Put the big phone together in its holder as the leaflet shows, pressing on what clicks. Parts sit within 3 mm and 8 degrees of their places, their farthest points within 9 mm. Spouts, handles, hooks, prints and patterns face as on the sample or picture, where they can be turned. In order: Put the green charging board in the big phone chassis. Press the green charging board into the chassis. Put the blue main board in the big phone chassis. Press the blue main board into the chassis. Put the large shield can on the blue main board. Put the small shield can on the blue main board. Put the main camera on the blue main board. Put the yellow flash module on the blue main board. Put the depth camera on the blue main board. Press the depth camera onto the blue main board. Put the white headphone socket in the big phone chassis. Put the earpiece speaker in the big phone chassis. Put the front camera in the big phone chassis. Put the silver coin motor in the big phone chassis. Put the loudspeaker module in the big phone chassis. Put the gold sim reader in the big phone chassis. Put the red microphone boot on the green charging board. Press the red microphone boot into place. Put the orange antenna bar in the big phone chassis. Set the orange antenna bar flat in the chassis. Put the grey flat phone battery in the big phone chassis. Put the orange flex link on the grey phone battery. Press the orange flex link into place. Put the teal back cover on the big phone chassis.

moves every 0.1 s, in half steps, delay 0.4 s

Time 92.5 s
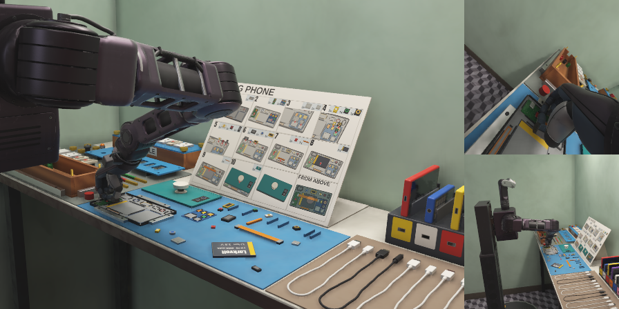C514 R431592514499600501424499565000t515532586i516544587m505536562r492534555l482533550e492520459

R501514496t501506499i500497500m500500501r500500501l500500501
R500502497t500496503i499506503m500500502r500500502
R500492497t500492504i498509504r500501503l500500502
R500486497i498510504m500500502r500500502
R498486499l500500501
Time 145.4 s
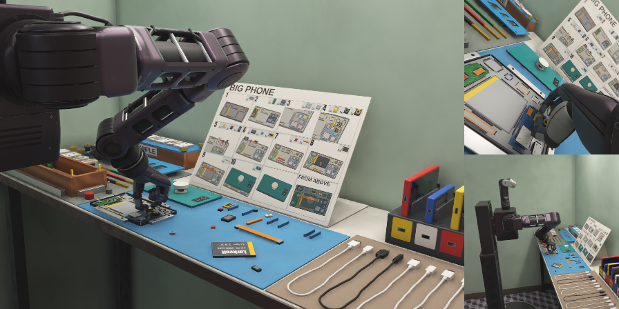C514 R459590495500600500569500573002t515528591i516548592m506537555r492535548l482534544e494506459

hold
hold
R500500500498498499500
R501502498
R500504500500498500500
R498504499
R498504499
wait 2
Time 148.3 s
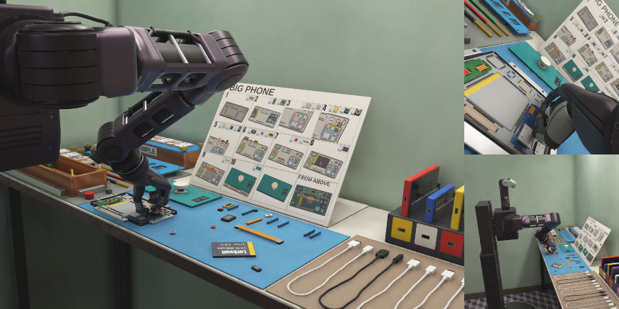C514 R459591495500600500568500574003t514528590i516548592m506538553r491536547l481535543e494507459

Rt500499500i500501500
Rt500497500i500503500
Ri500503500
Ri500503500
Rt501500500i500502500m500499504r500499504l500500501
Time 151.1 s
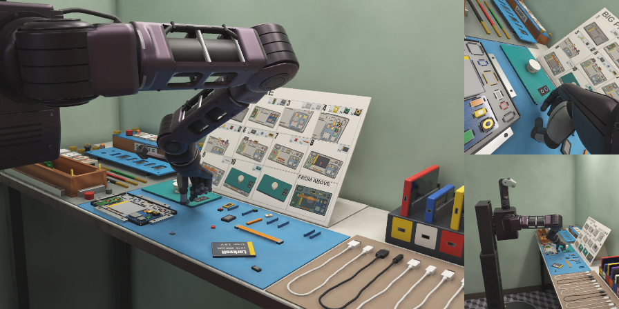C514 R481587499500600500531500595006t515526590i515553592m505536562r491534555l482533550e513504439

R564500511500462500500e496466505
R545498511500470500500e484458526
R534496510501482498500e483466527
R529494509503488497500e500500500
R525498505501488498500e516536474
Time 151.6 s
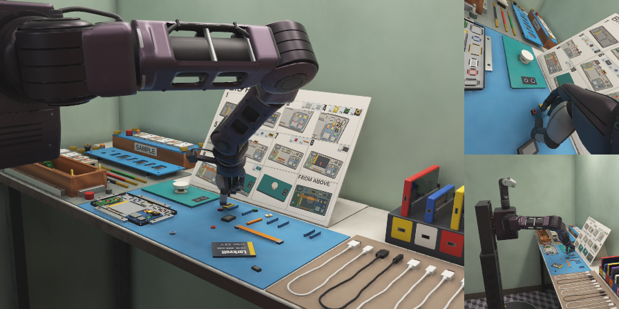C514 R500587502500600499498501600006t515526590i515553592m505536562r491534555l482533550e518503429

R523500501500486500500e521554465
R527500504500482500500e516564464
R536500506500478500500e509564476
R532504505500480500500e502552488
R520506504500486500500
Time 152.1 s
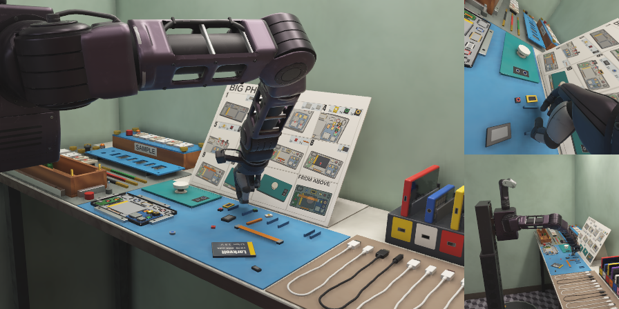C514 R509587504501600500483500598006t515526590i515553592m505536562r491534555l482533550e517501430

R509508502501492498500
R502506501501496498500
hold
R497500500
R497500500
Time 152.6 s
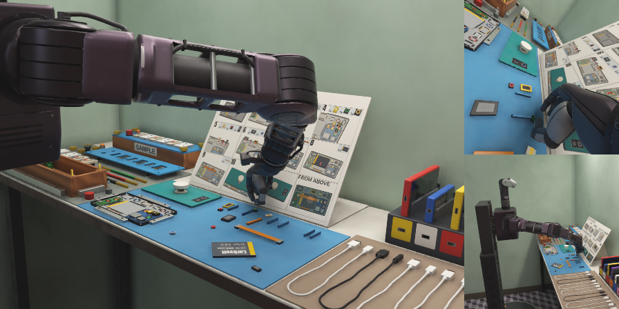C514 R516588505500600500468500595006t515526590i515553592m505536562r491534555l482533550e519514425

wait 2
R496504499
R496508499500498500500
R496512499
R497512500
R497510500
R497508500
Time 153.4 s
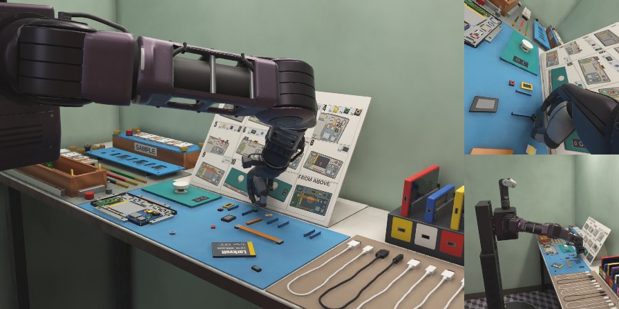C514 R517589505500600500467500594006t515526590i515553592m505536562r491534555l482533550e519516425

hold
R498502499
hold
hold
hold
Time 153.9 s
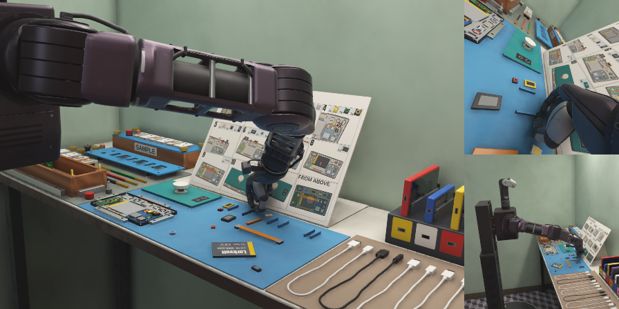C514 R516592505500600500466500594006t515526590i515553592m505536562r491534555l482533550e518519425

Rt500504500i501495500
hold
Rt500504500i500495500
Rt500503500i500495500
R497500500t500499499i500498499
Rt501502498i501496497m500500498r500500498l501500499
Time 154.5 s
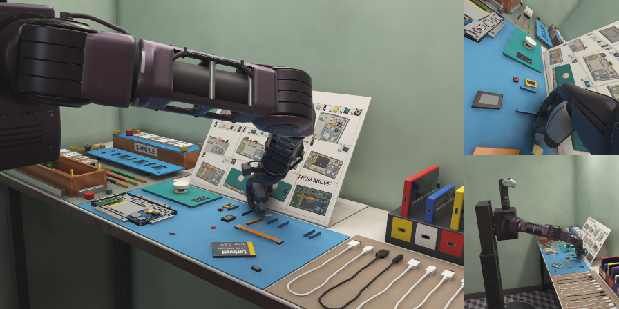C514 R517593505500600500466500594003t515528590i515551592m505536562r491534555l482533550e518519425

Rm500500497l501500498
Rt501505498i501496498r500500497
Rm500500497l500500498
Rr500500498l500500498
Rt500504498m500500497r500500498
R497492500r500500498l501501498
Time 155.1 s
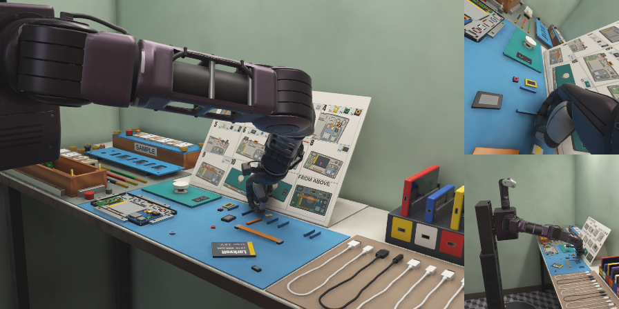C514 R517593505500600500466500594001t515529590i516548591m505536561r492534554l482533549e518519426

R497478500
R481470495500496500500m500500498r500501498l500501498
R452468486500488500500
R424476479500482500500
R407486475500480500500e504462498
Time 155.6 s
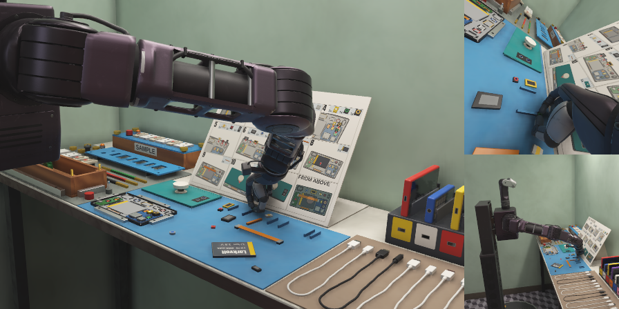C514 R516592505500600500466500594000t515529590i516548592m505537557r492534551l482533546e518519425

R401496473500480500500m500501499r500501499e500462510
R398498473500480500500e495466519
R398500473500480500500e496482515
R396498472499478502500e496498515
R396500472499478502500
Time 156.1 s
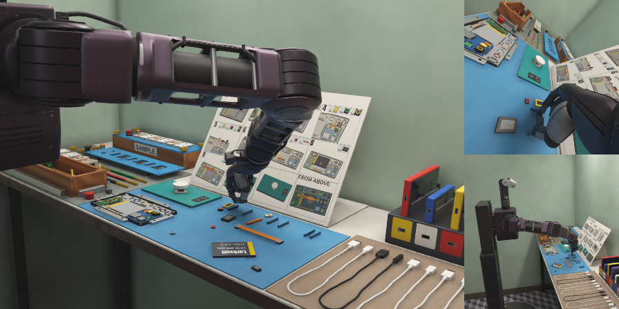C514 R503586501500600500456500590000t515529590i516548592m505537555r492535549l482534544e520511423

R401498473500480500500
R411500476500482500500
R421506479500484500500
R442512486500488500500e495540506
R464516491499492502500e495532506
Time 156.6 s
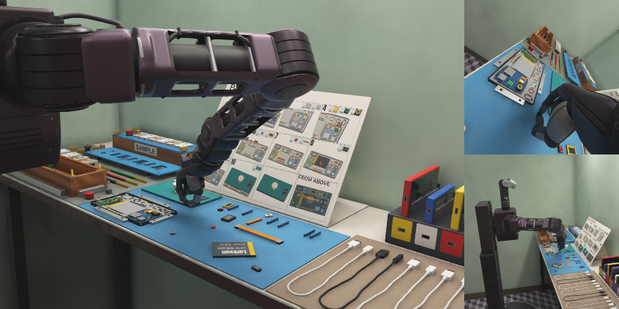C514 R477586494500600500440500580001t515529590i516548592m505538554r492535548l482534544e518506428

R483514496
R491510498
R497504500
R498502499501500498500
hold
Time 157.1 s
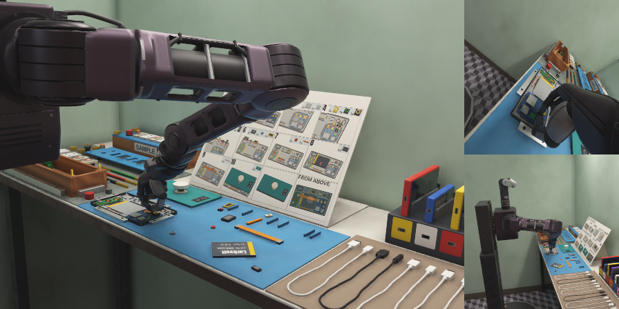C514 R459588490500600500431500572001t515529590i516548592m505538554r492535548l482534544e516512432

R497500500
hold
hold
hold
R500502500
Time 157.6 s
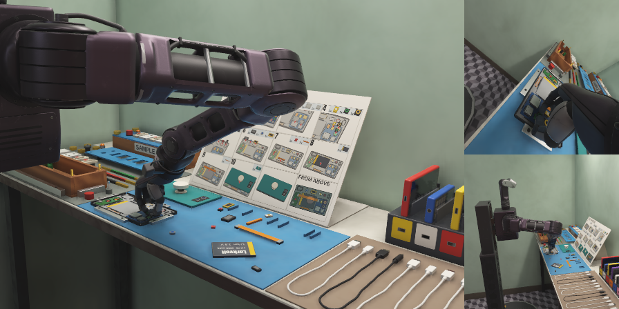C514 R459590489500600500430500572001t515529590i516548592m505538554r492535548l482534544e516513432

R499504502
R499504502
R497504500
R498504499
R497504500
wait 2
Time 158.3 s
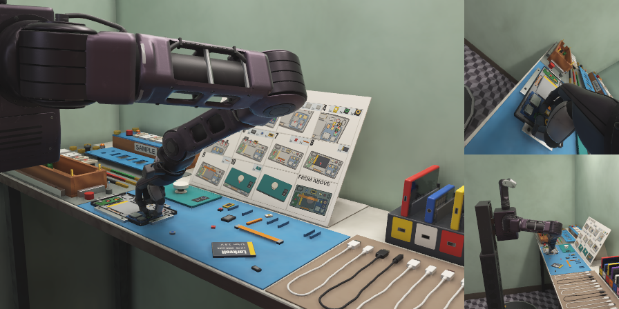C514 R459591490500600500430500572001t515529590i516548592m505538554r492535548l482534544e516514432

hold
hold
hold
R500502500
hold
hold
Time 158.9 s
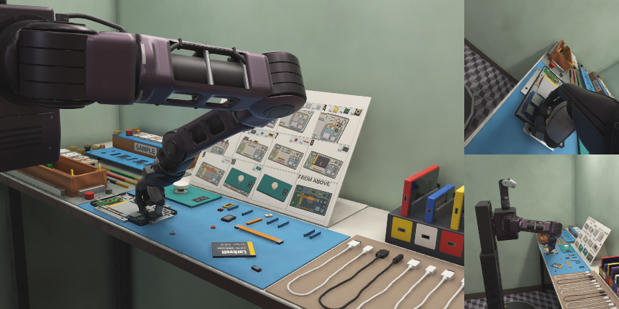C514 R459591490500600500430500572001t515529590i516548592m505538554r492535548l482534544e516514433

hold
Rt500502499i500498499
Rt499500500i500499500
Rt500498500i500502500
Rt500497500i500503500
hold
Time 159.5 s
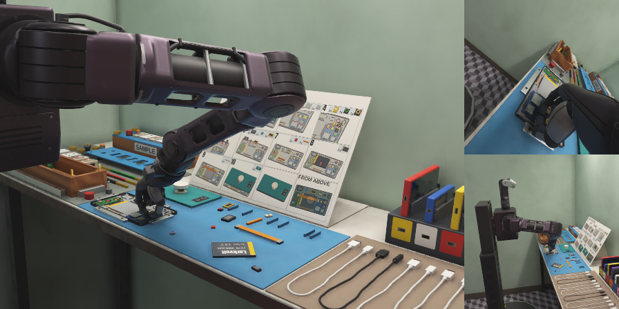C514 R459591490500600500430500572001t515529590i516548591m505538554r492535548l482534544e516514433

R497500500t500499500
R497496500t500501500i500502500
R497492500m500499504r500500502l500499502
R497488500i499501500m500500505r500500503l501498503
R497488500m500500505r500499503l500499504
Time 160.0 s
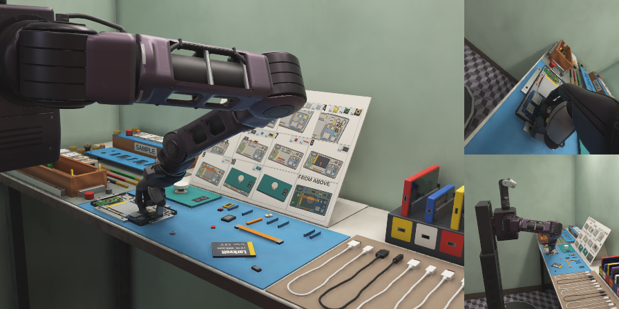C514 R459591490500600500430500572005t515527590i516550591m505538554r492535548l482534544e516514432

R497490500t500499501m500500505
Rm500500502r500500502l500500502
Rm500500502r500500502
Rm500500502l500500502
Rr500500502
